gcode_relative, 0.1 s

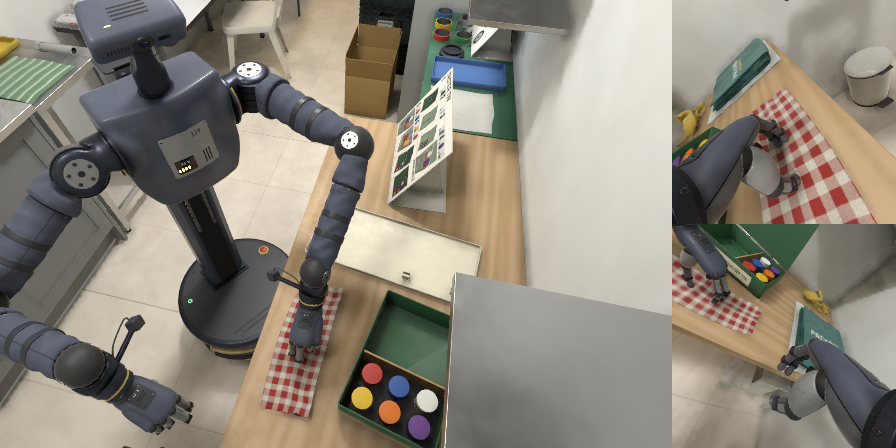R 525 -343 135, 0 0 -100, 91 42 0, 36, tips 15 21 124, 23 72 126, 6 72 125, -10 40 66, -22 39 60. L 560 -41 15, 0 0 -100, -56 83 1, 51, tips 15 -15 124, 23 -81 125, 6 -79 125, -10 -40 66, -21 -39 60. Base. Camera 874 -206 1002, -44 40 -81, 67 74 0

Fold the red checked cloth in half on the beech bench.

T1 G91 G1 X0.0 Y0.0 Z0.0 A0.0 B0.0 C0.0 S35.6
T2 G91 G1 X0.0 Y0.0 Z0.0 A0.0 B0.0 C0.0 S43.0
T2 M100 (middle) 0.0 1.7 0.0
